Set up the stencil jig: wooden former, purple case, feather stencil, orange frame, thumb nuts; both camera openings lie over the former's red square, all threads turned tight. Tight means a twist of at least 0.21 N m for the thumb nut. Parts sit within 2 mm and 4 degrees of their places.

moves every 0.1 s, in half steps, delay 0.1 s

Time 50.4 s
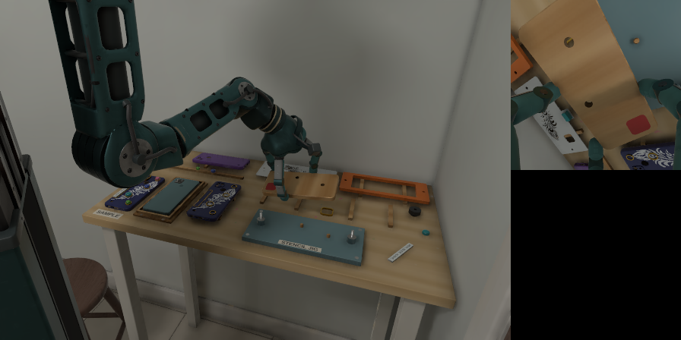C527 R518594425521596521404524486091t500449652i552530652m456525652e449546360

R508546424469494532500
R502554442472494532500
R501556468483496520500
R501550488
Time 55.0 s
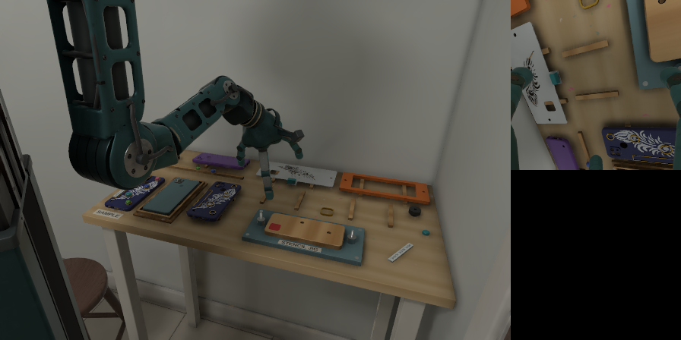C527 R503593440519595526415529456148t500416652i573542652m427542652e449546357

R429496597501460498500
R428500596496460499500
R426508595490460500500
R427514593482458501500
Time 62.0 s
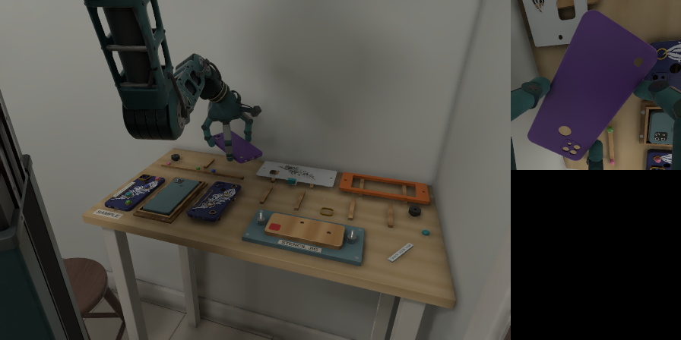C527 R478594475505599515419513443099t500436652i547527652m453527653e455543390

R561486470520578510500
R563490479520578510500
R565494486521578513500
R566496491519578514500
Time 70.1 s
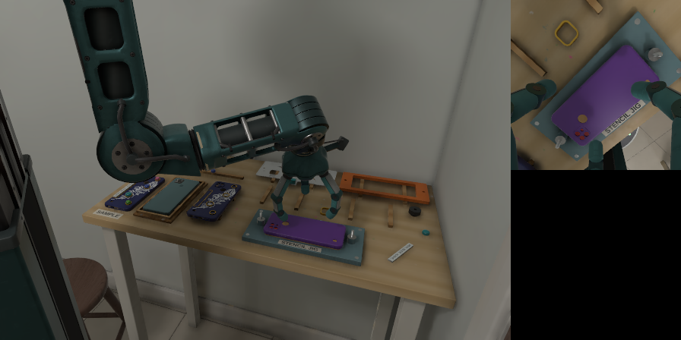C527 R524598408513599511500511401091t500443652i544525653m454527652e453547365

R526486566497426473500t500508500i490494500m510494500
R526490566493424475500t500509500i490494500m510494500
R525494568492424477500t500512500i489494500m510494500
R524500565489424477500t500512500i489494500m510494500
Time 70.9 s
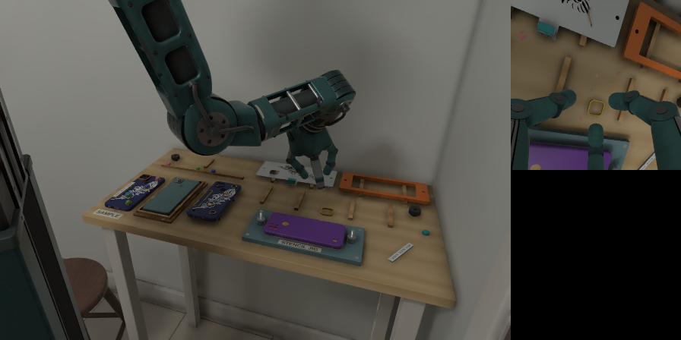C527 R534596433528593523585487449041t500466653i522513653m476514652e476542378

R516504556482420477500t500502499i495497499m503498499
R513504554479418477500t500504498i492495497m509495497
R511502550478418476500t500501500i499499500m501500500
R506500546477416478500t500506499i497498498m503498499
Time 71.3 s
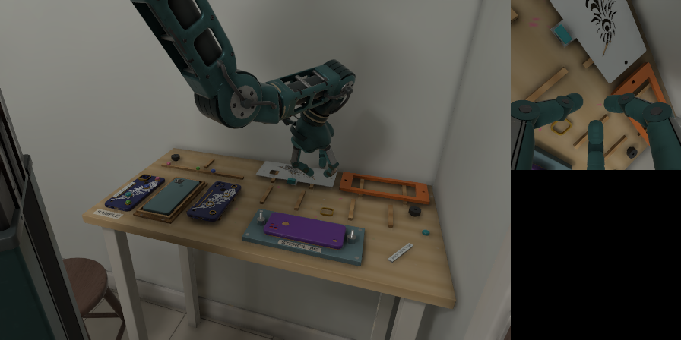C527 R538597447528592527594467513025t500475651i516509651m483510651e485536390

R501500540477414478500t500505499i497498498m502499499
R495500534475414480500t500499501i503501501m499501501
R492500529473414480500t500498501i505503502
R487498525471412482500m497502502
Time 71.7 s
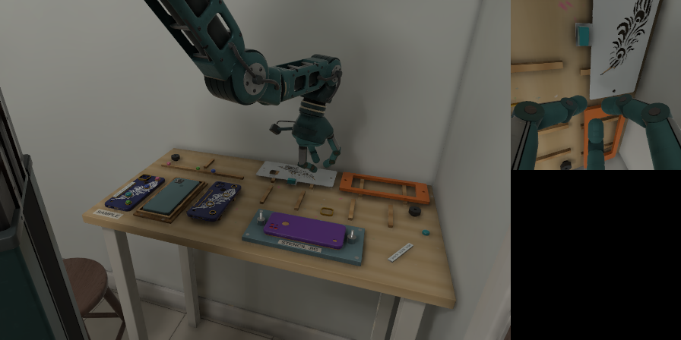C527 R537597454526592528563462568023t500479652i515509651m483510651e488530401

R483500520470412483500
R479502515471412486500
R477504511471412489500
R474506508471412492500
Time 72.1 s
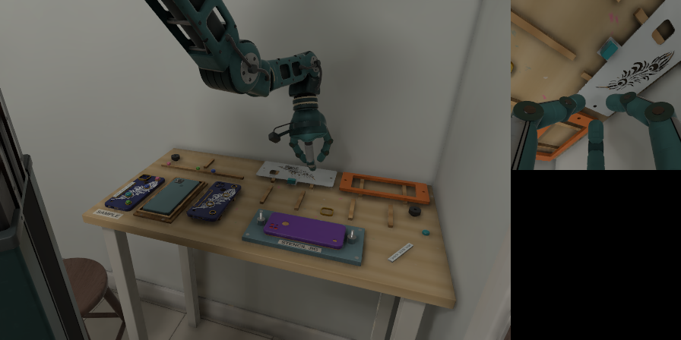C527 R534597458520595523505475597028t500478652i519511652m481511653e485527409

R474510506471410496500
R474514506471410499500
R474518506474412501500
R474524506476412505500
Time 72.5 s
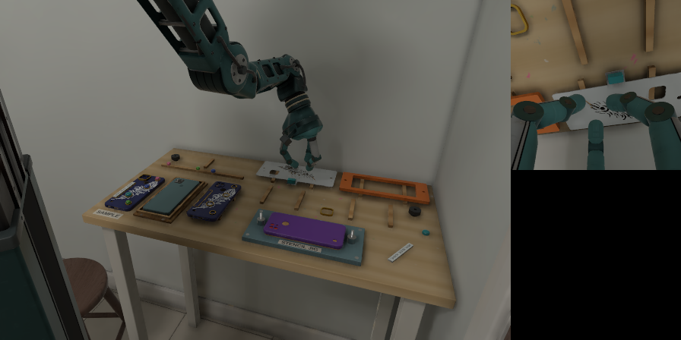C527 R528600459511599513445495583028t500478652i519511652m481511653e480528411

R475526504478414506500
R480526503482428507500
R483522503488444506500
R492514501494466505500
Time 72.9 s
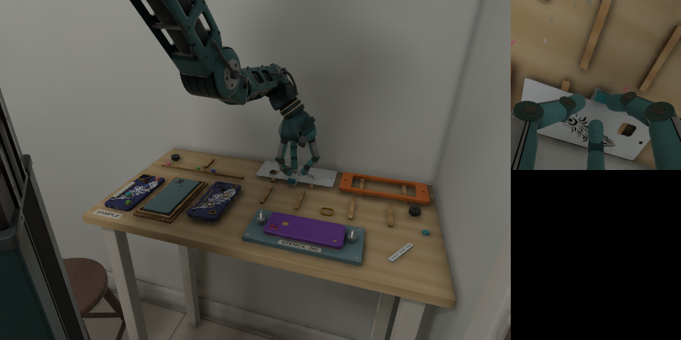C527 R523605460502600502409500542028t500478652i519511652m481511653e477530410

R496506499
R500500500500498500500
hold
hold
R500508500500500500500
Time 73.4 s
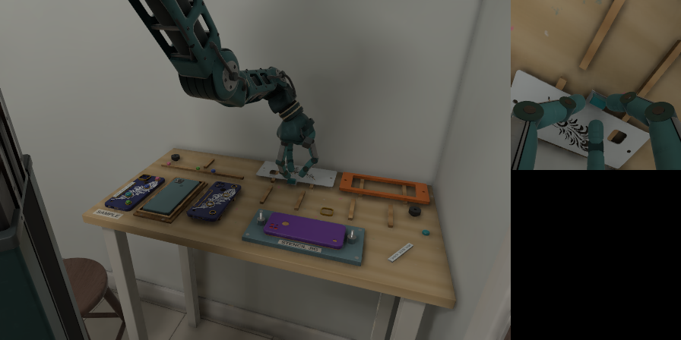C527 R522606460500600500405500532028t500478652i519511652m481511653e476531409

R500520500
R500528500
R500528500500498500500m501500500
R500520500t500504500i496498500m504497500
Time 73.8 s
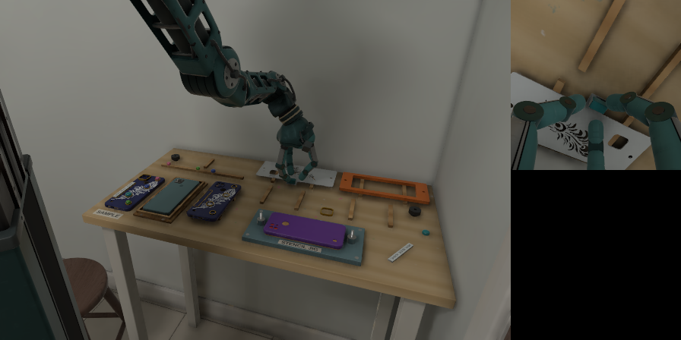C527 R522609460500600500405500532028t500478652i519511652m481511653e477529410

hold
R500502500500502500500t500504500i496498500m505497500
Rt500504500i496498500m505497500
Rt500504500i496498500
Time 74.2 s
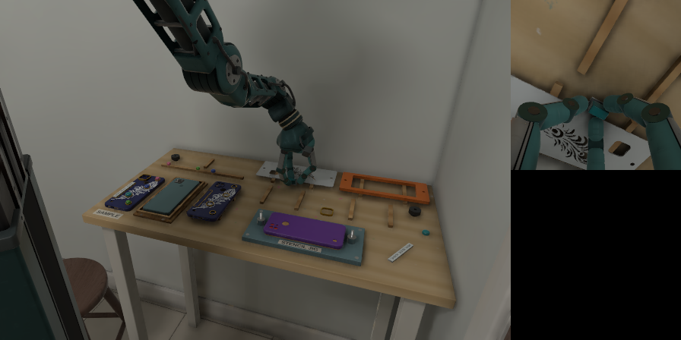C527 R522612460500600500405500531021t500481652i516510652m484509653e477528412

Rt500504500i496498500m505497500
Rt500504501i499500500m502499500
Rt500503498i495497497m505497497
Rt500508496i487493493m512493493
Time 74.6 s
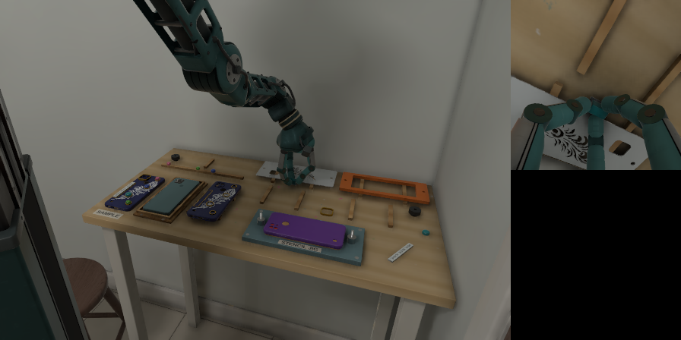C527 R522612460500600500405500532014t500485653i514508653m488507653e477528412

Rt500513492i481489488m518490488
Rt500509495i486492492m513493492
R500488500501500498500t500508496
R500466497502502497500m512493493
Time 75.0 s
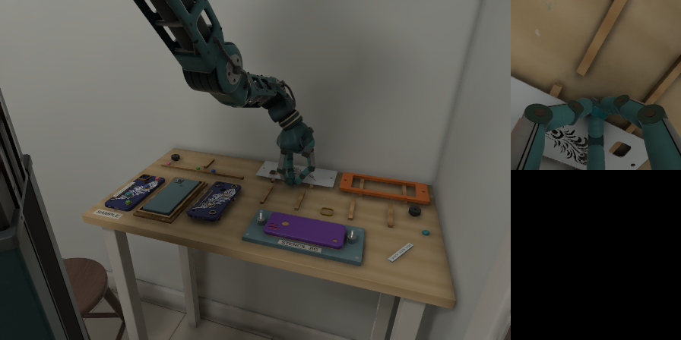C527 R522612460500600500405500532010t500487651i513507652m489506652e477528412

R498452486509502494500
R497452470518502489500
R495456449524504480500t500509495i484491491m515492491
R495454425528506476500t500511494i482490489m517491489
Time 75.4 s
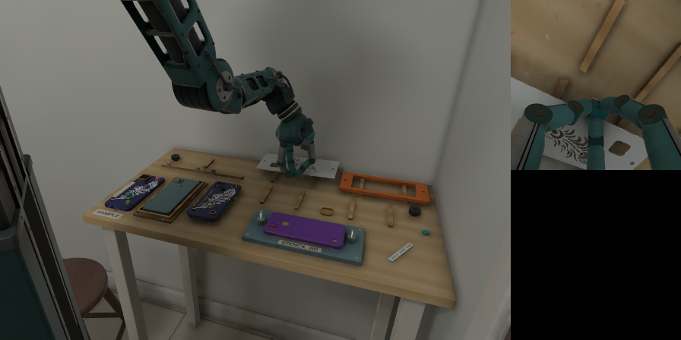C527 R522604457504600507406502533010t500487651i513507652m489506652e472536402

R496456403527506473500t500512494i481489489m518490489
R497468382519504477500
R497480372507504483500
R499492366497504490500
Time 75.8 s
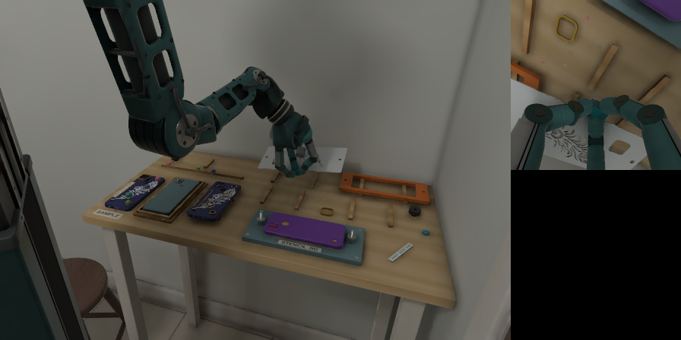C527 R522596440521595523408511537010t500487651i512507652m489506652e459546376

R500502368488502496500
R500508371481500509500
R498512377476500520500
R492516385474496528500
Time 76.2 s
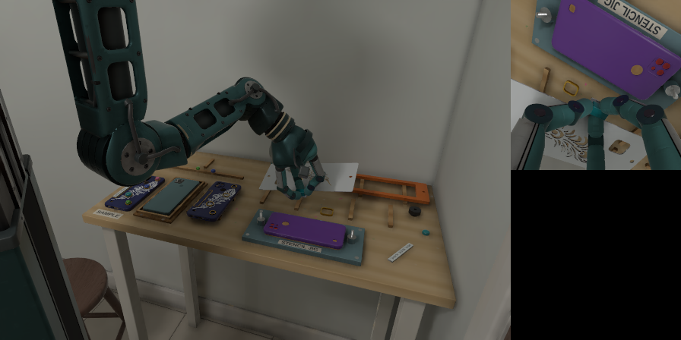C527 R522595412523596517409515538010t500487651i512507652m489506652e448546360

R488520397476494532500
R490526426483494527500
R492526457490496517500
R494518481
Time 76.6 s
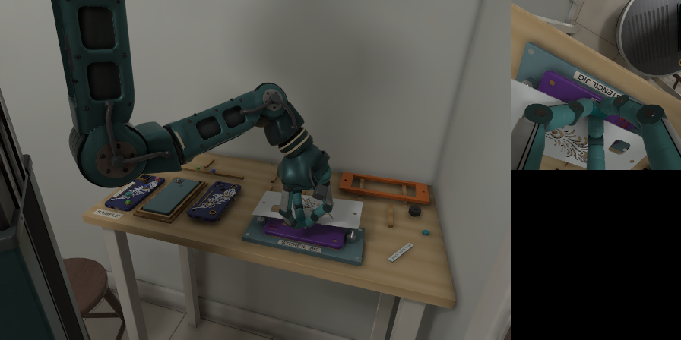C527 R520600391503600503406502533010t500487651i512507652m489506652e446546360

hold
hold
R500500500
Rt500511494i481490488m519491488
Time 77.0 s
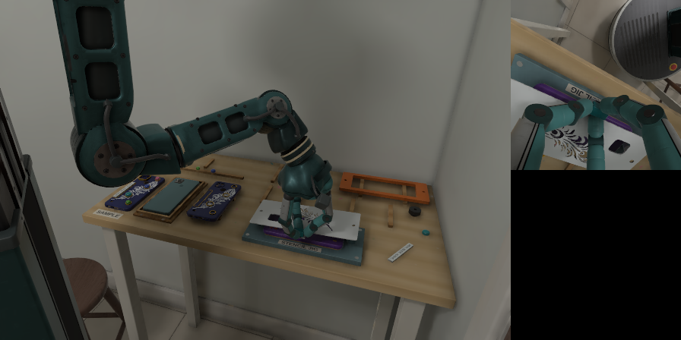C527 R519602389500600501405500532010t500487651i512507652m489506652e445546361

R503500500502498504500
R504500498504498508500
R504502498
R501506498i481490488m519491488
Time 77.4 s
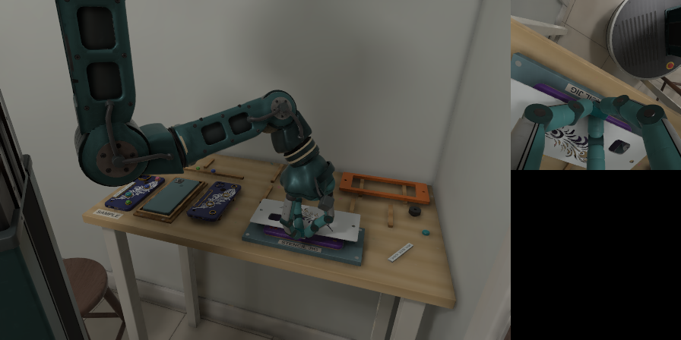C527 R519602389496600502405496532010t500487651i512507652m489506652e446546361

R499506502i481490488m519491488
R499506502i481491488m519491488
R500506500502500501500i481491488m519491488
R500506500i481491488m519491488
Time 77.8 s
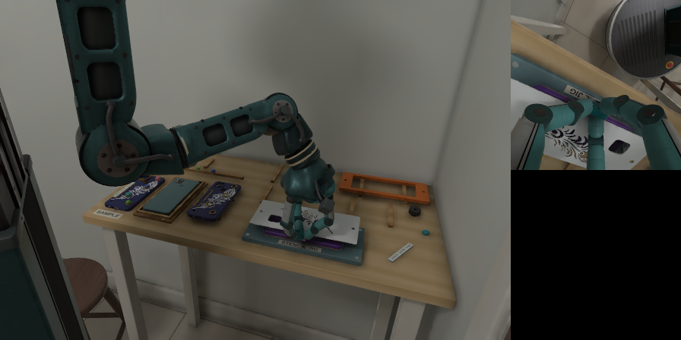C527 R519603389496600502405496531010t500487651i512507652m489506652e447546362

R500504500i481491488m519491488
R500504500i481491488m519491488
R500508500i481491488m519491488
R500510500i481491488m519491488
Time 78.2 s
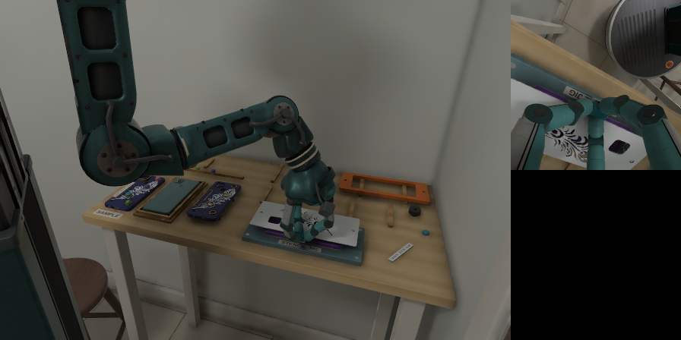C527 R519604389496600503405495531010t500487651i512507652m489506652e447546362

R500510500i481491488m519491488
R500510500i481491488m519491488
R500512500i481491488m519491488
R500510500i481491488m519491488
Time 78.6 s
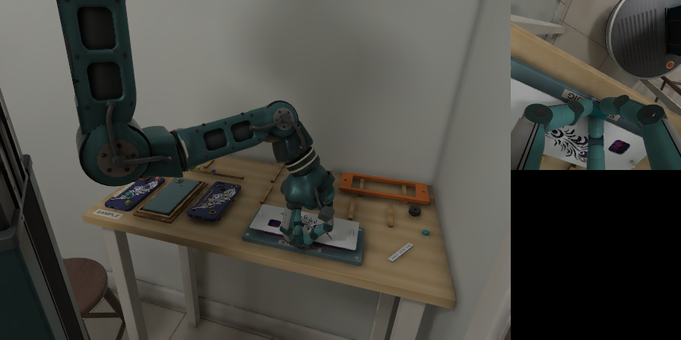C527 R519606389496600503405495531010t500487651i512507652m489506652e447546362

R500506500i481491488m519491488
Ri481491488m519491488
Ri481491488m519491488
Ri481491488m519491488
Rt500508496i486494492m514494492
Rt500502499i496498498m504498498
Rt500499500i501500500m499500500
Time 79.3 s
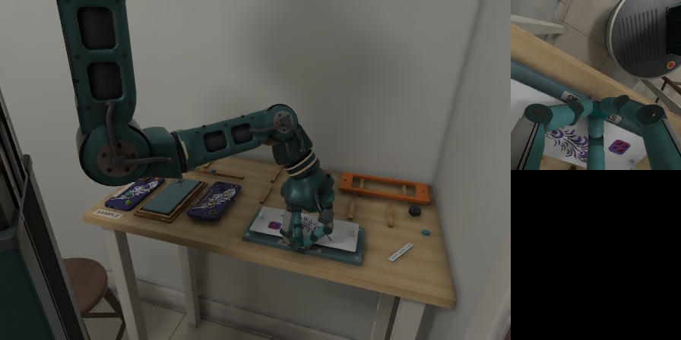C527 R519608389496600503405495531010t500487651i512507652m489506652e447546362

Rt500499500m499501500
Rt500498500i501501500m499501500
Rt500498500i501501500m498501500
R500500500500502500500t500494500i504503500m494504500
Rm492504500
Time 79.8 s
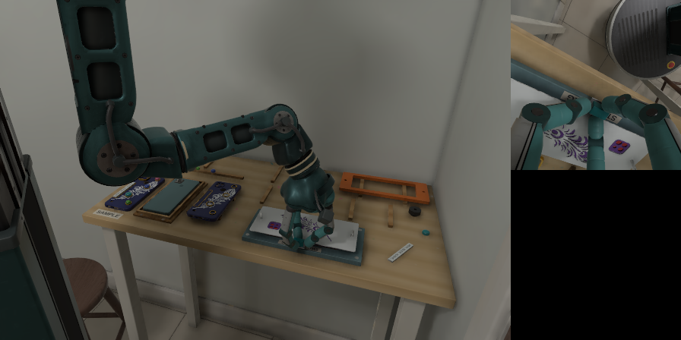C527 R519608389496600503405495531015t500484651i515509652m487508652e447546362

Rt500496501m495503500
Rt500498501i502501500
hold
R500494500t500496500i503502500m497502500
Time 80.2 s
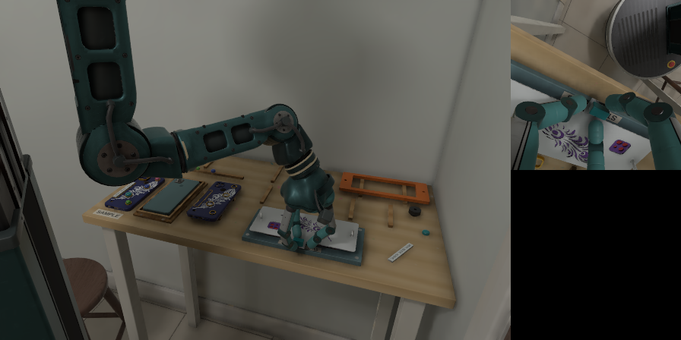C527 R519608389496600503405495532026t500479652i519511652m481511652e447546362

R503470502500500497500t500490500i508505500m492504500
R507448510501498491500t500486500i512507500m488507500
R525436533507494478500t500483500i515509500m485508500
R543438556510492465500t500483500i516509500m484509500
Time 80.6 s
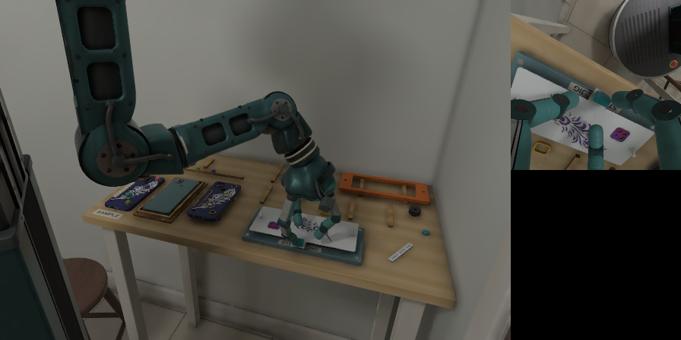C527 R521601390500600504405499531048t500467652i527516652m472516652e446546361

R556440573512488459500t500482500i516510500m484509500
R563442580512486464500t500482500i517510500m484509500
R566444586511484471500t500482500i517510500m483510500
R571444589508482479500t500482500i516509500m483510500
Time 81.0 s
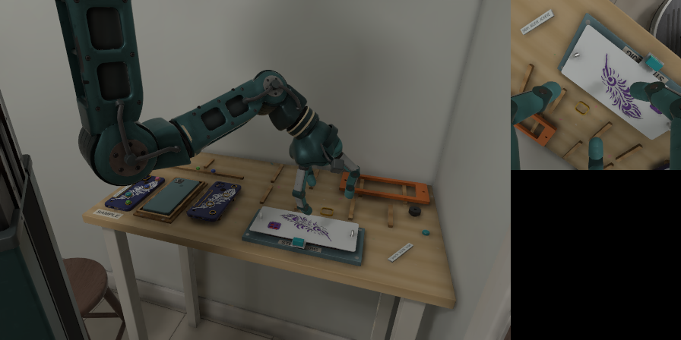C527 R533588405525596513405521524092t500445653i547527653m454527653e449546362

R572446592505480486500t500485500i516509500m483510500
R573446593501478491500t500482500i516509500m484509500
R574448591498480496500i512507499m489507499
R576448593494480501500t500493500
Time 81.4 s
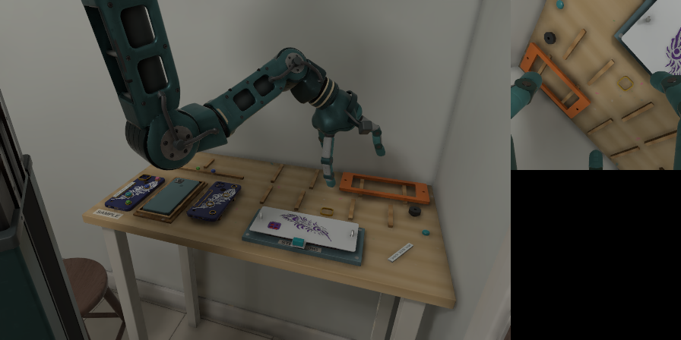C527 R547577425531593519405530511139t500422653i567539653m432539653e462546372

R576448593491480506500t500497500m498501500
R574450591488480513500t500499500
R574452591482480521500
R571454586478482526500
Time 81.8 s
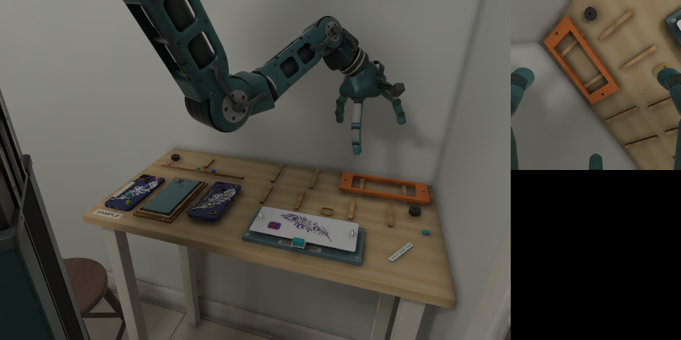C527 R562567443522596516403523496148t500417653i571541652m429541653e482538390

R562458575480484525500
R551466562483486523500
R537474544487490518500
R524482528492494511500
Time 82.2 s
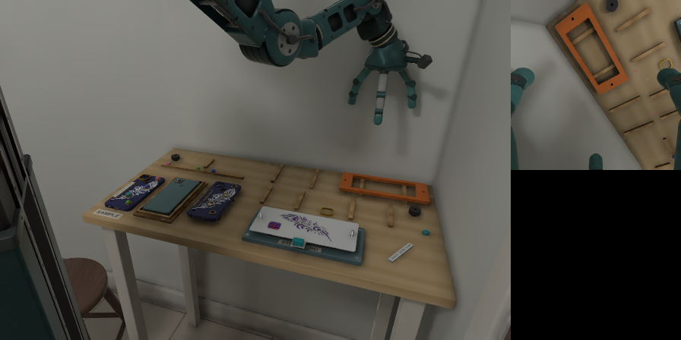C527 R573560457506600504402506484148t500418653i571541652m429541653e503515409

R511492513495496506500
hold
hold
hold
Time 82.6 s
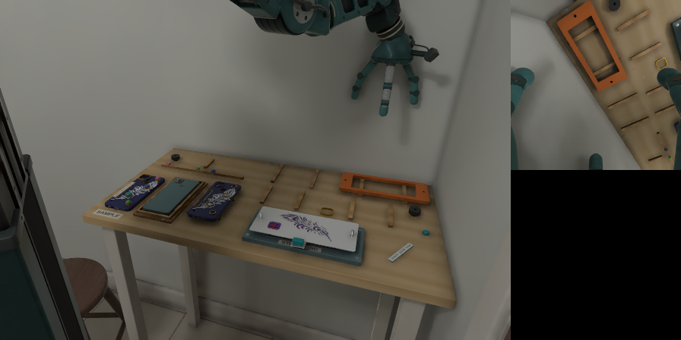C527 R576558461500600500402500480148t500418653i571541652m429541653e509503414

hold
R500504500
R500514500e500514500
R500526500e500526500
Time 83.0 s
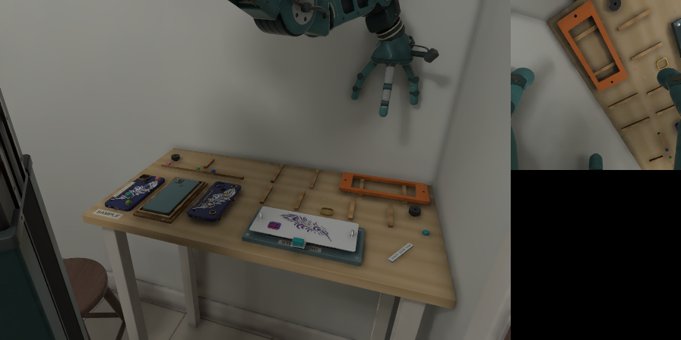C527 R576558461500600500402500480148t500418653i571541652m429541653e509503414

R500536500e500538500
R502544501e500542500
R500554500e500546500
R500554500e500544500
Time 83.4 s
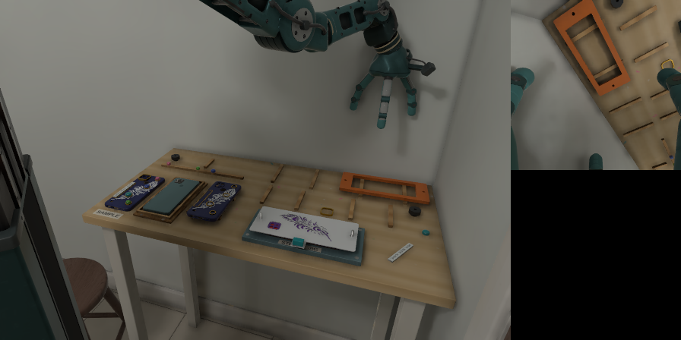C527 R576565461500600500402500480148t500418653i571541652m429541653e509510414

R500548500e500544500
R500542500e500544500
R500542500e500546500
R500544500e500546500
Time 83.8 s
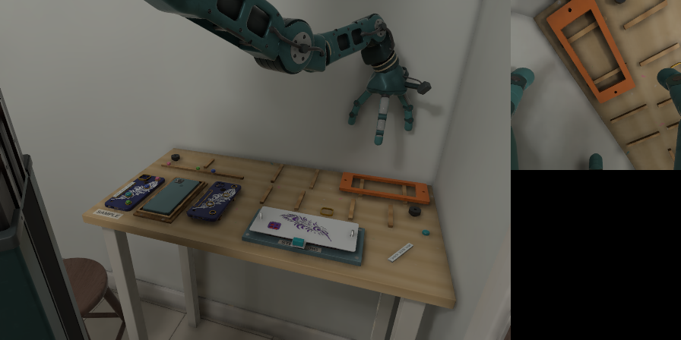C527 R576576461500600500402500480148t500418653i571541652m429541653e509519414

R500546500e500546500
R500546500e500546500
R500546500e500546500
R500544500e500546500
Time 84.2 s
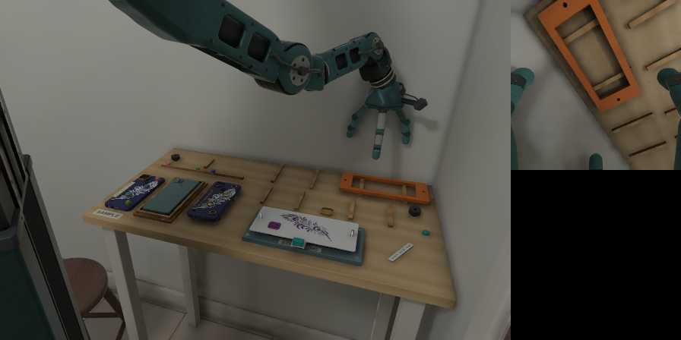C527 R576586461500600500402500480148t500418653i571541652m429541653e509529414

R500546500e500546500
R500544500e500546500
R500544500e500546500
R500544500e500546500
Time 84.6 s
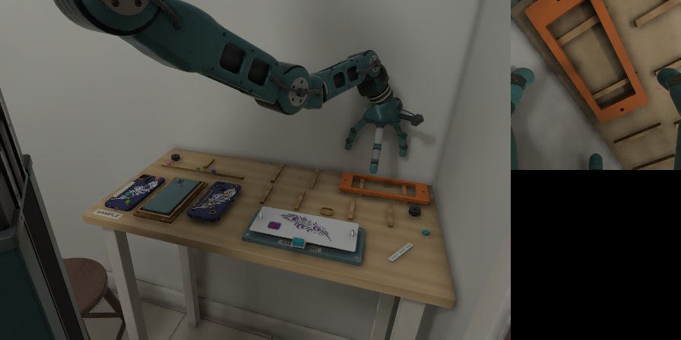C527 R576595461500600500402500480148t500418653i571541652m429541653e509538414

R500546500e500546500
R500546500e500546500
R500540500e500546500
R500530500e500542500
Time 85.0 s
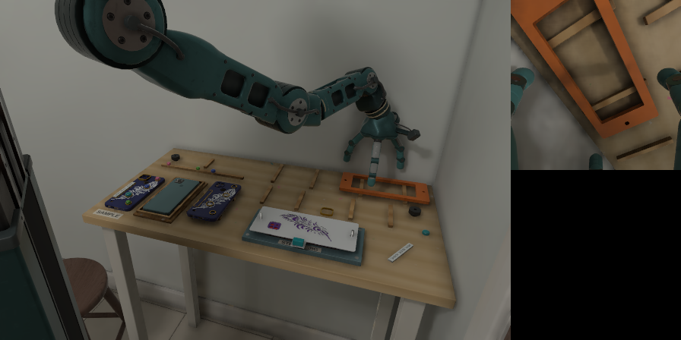C527 R576605461500600500402500480148t500418653i571541652m429541653e509547414

R500516500e500526500
hold
hold
hold
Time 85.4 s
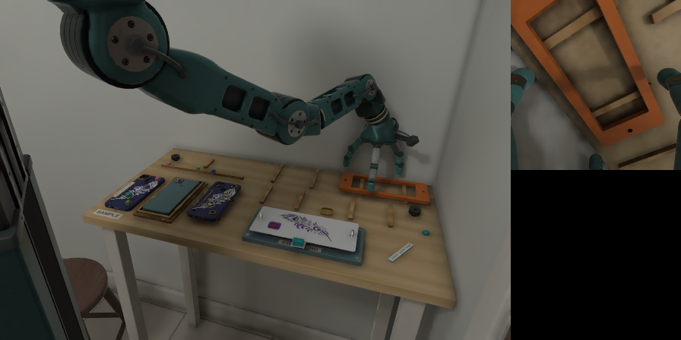C527 R576608461500600500402500480148t500418653i571541652m429541653e509553414

hold
R498514499
R498526499t500503500i497498500m502499500
R500532497t500505500i495497500m504498500
R501528498t500505500
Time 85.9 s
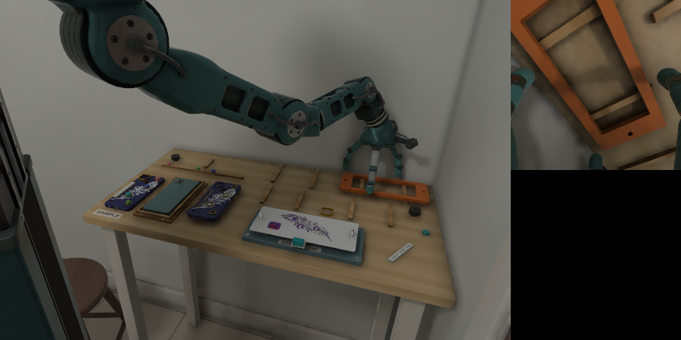C527 R576610461500600500402500480146t500418653i570541652m429541653e509553414

R500518500t500504500i496497500m504498500
Ri496497500m504498500
Rt500502500i496497500
R500500500t500502500i500500501m504498500
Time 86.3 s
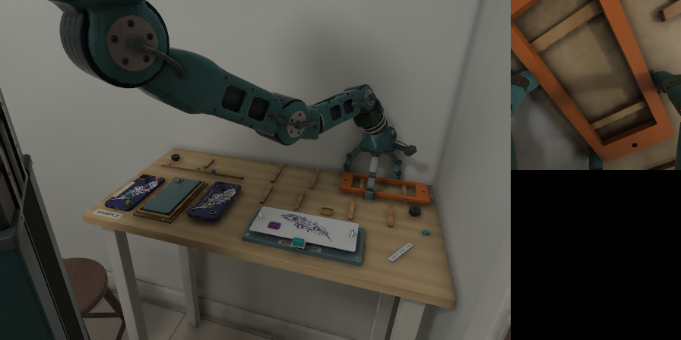C527 R576614461500600500402500480135t500424653i565538652m434538653e509553414

Rt500498500i500500501m504498500
Rm501500500
Rt500504500i492495501m504497501
Rt500510501i486492502m510494502
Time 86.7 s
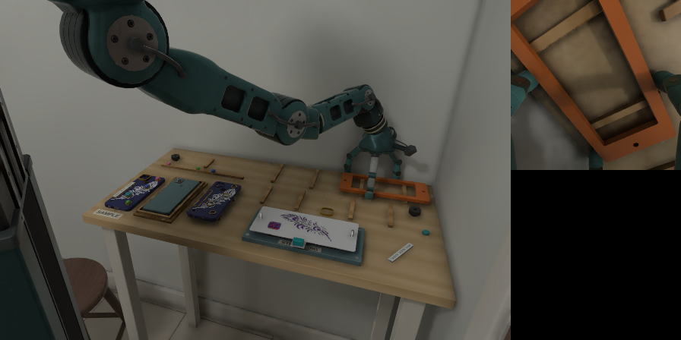C527 R576614461500600500402500480134t500423653i566538653m437536653e509553414

Rt500514502i481489502m516491502
hold
hold
hold
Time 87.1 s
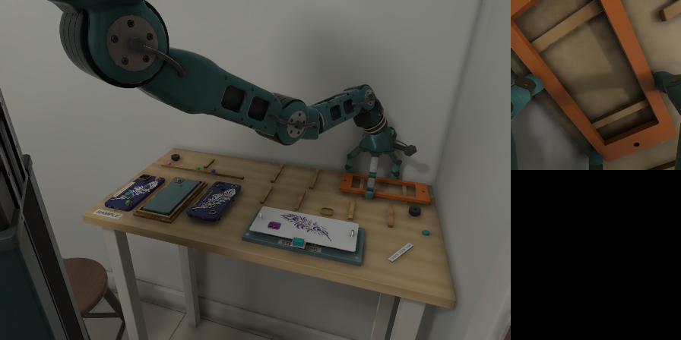C527 R576614461500600500402500480125t500431654i565538652m442534654e509553414

R497476498501502498500
R495452496502502497500
R487440491507500490500
R477444481512500487500
R464448471517500480500
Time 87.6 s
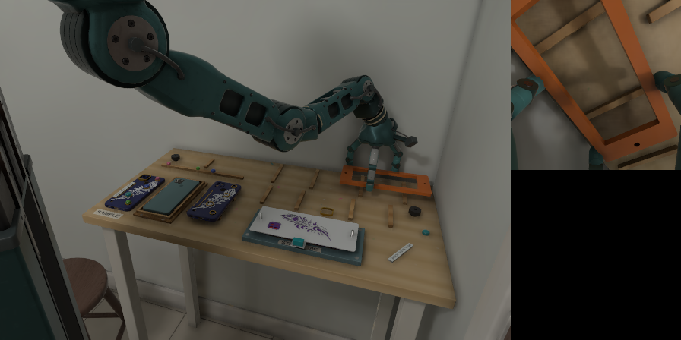C527 R575606460503600503402504481124t500431654i565538652m442533654e506558412

R459448465519502474500
R447452457520502473500
R431458445519500474500
R416468431517500477500
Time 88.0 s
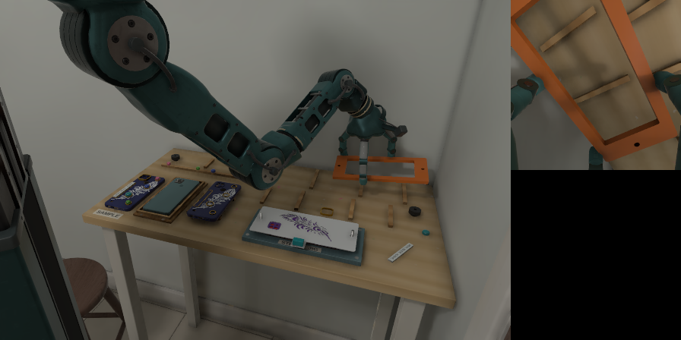C527 R567596453520597516404522483124t500431654i565538652m442533654e495575403

R405484420511502485500
R400498417
R400510417495500504500
R401518418489500512500
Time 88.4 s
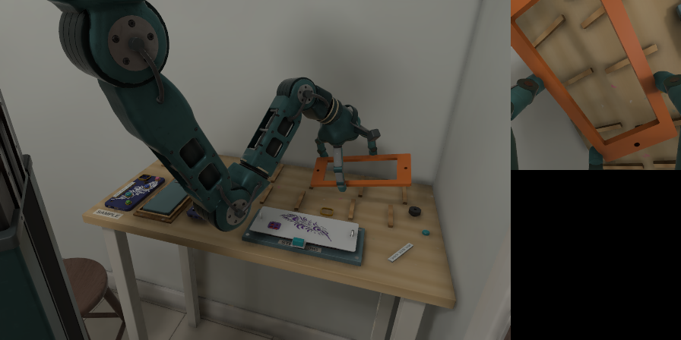C527 R549591438531592524407535487124t500431654i566538652m442533654e479589389

R406524422482500521500
R411530428476500530500
R418534433472500534500
R425538440474500536500
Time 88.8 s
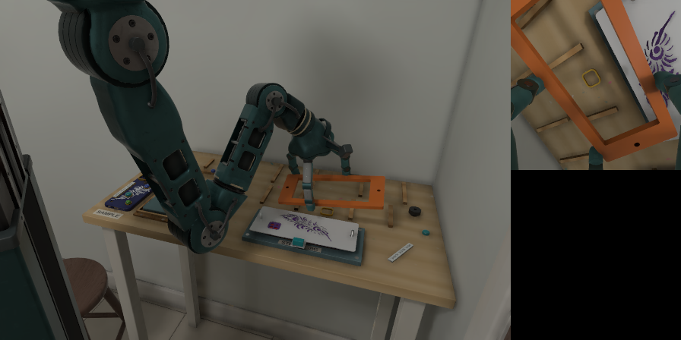C527 R532595423523596516405525484124t500431654i566538652m442533654e470593381

R446540455482500529500
R467536474490500517500
R484522488496500509500
R495508496
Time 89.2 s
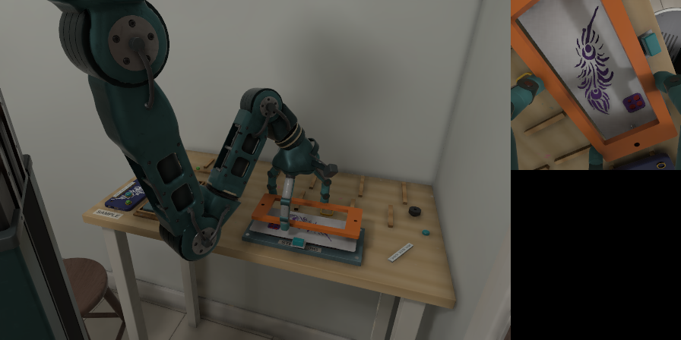C527 R517603412501600501402502482124t500431654i566538652m442533654e466595378

hold
R502500501
hold
R502500501
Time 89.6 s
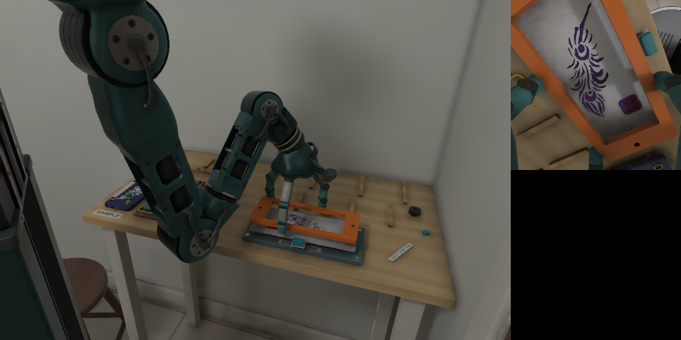C527 R517604411500600501402500482124t500431654i566538652m442533654e466595377

R503500500500498497500
R503504500
R500508500
R500508500
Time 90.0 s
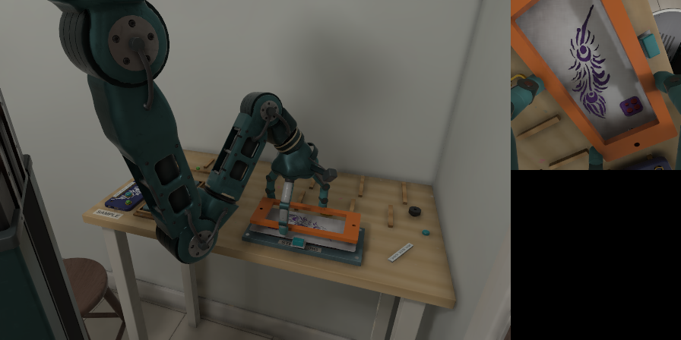C527 R517605411501600501402501481124t500431654i566538652m442533654e466595377

R500506500
R500504500
R500506500
R500508500
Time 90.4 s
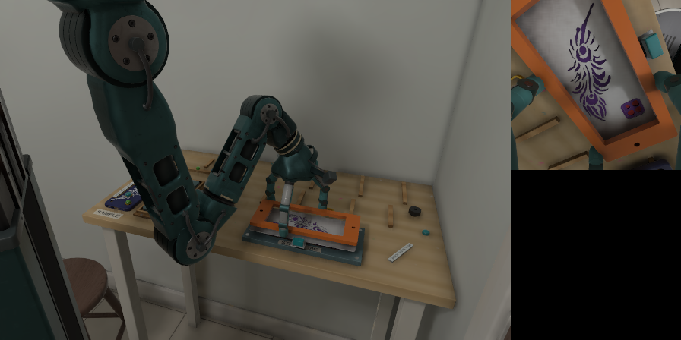C527 R517606411501600501402501481124t500431654i566538652m442533654e465595376

R500508500
R500508500
R500510500
R500510500
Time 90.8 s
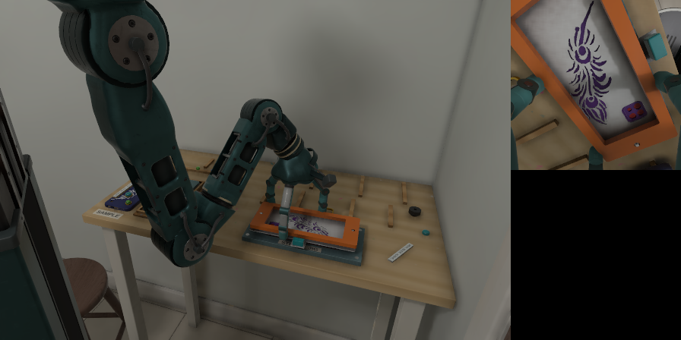C527 R517608411501600501402501481124t500431654i566538652m442533654e464595375

R500508500
R500506500
hold
hold
